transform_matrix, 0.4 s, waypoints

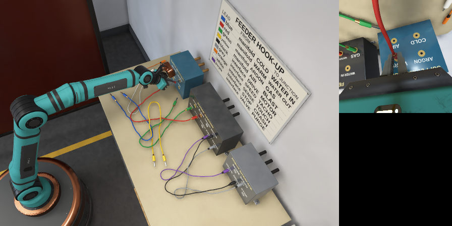R 1006 -89 124, 74 -17 -65, 23 97 0, 12. Camera 374 -826 1352, 34 40 -85, 79 -62 3
matrix: -0.634 0.228 0.739 1.006 0.150 0.974 -0.172 -0.089 -0.759 0.002 -0.651 0.124; gripper: 0.012

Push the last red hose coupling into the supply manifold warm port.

matrix: -0.633 0.228 0.740 1.017 0.150 0.974 -0.172 -0.091 -0.759 0.002 -0.651 0.123; gripper: 0.000
